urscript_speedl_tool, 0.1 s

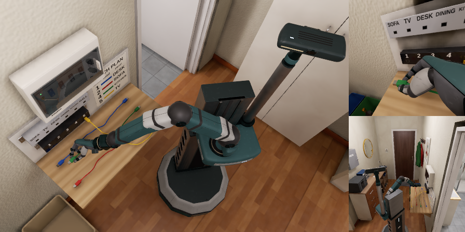R -351 1247 432, -52 63 -58, -75 0 66, 4, tips 16 32 124, 16 58 125, 7 45 63. Base. Camera 1373, 9 87 48, 99 -11 0

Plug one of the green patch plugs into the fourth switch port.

speedl(in_tool([0.000, 0.000, 0.000, 0.00, 0.00, 0.00]), a=5)
rq_move(255)
set_thumb([0.000, 0.000, 0.000])
set_index([0.000, 0.000, 0.000])
set_middle([0.000, 0.000, 0.000])
set_base([0.123, -0.001, -0.17])
